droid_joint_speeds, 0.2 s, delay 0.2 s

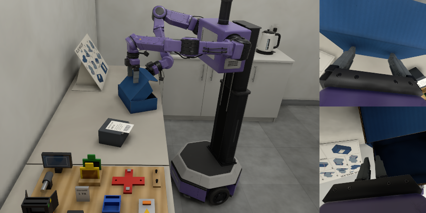R joints 109 26 34 126 -153 -91 164, 524 -118 122, 93 10 -35, -10 99 1, 18. L joints 96 6 77 60 -48 -99 90, 586 1 161, 0 0 -100, -11 99 0, 94. Torso joints 749. Base. Camera 920 1481 793, -29 -83 -47, -95 30 6

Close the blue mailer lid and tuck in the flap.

[0.34, 0.41, -0.06, 0.27, -0.05, 0.56, -0.26, 0.81, 0.00, 0.00, 0.00, 0.00, 0.00, 0.00, 0.00, 0.00, 0.001, 0.000, 0.000, 0.00]
